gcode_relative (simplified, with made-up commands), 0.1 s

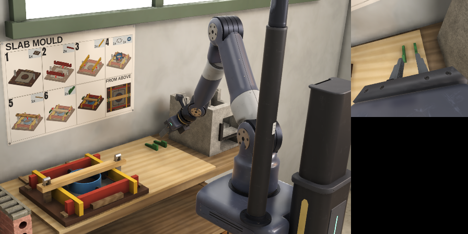R 581 -114 89, 70 3 -71, 5 -100 0, 34. Base. Camera -774 1233 879, 65 -67 -35, -71 -71 4

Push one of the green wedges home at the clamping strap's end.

G91 G1 X2.7 Y-3.3 Z-6.5 A0.1 B0.2 C-0.8 S33.9
